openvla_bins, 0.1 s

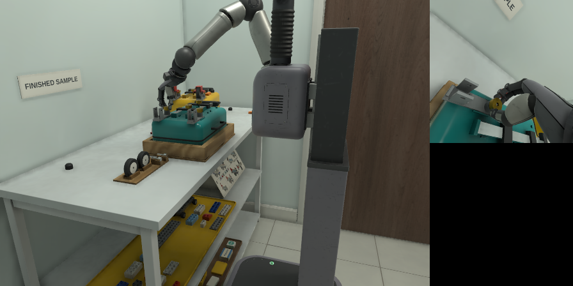R -177 -136 1165, 2 95 31, -74 -20 64, 16, tips 12 25 104, 21 54 105, 5 54 105, -9 36 47. Base. Camera 1153, -1 -95 -31

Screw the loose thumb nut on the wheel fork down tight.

128 128 128 128 134 130 4 128 128 128 128 128 128 128 128 128 128 128 128 128 128 128
